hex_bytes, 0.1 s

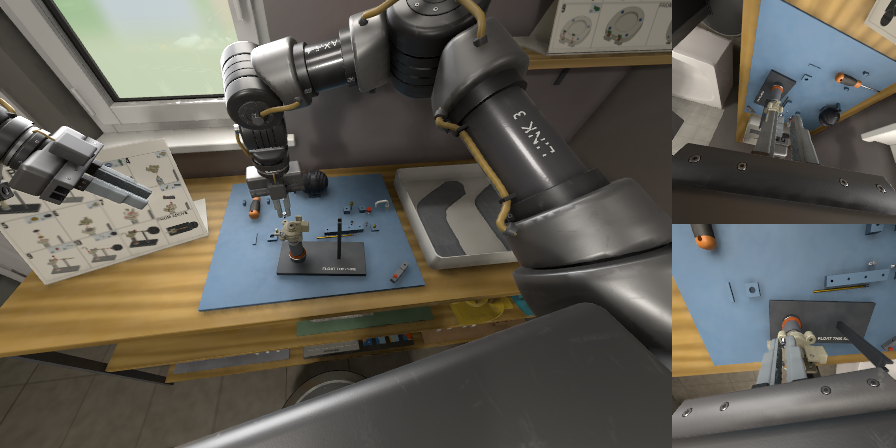R -127 393 376, -1 100 -1, 97 1 24, 8. L -349 272 295, 54 83 16, -28 0 96, 18. Base. Head -16 50. Camera 1400, 0 76 65, 100 0 0

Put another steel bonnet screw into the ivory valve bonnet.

7F77FA80D800800800FFF800800800800800800D6F800800800800800
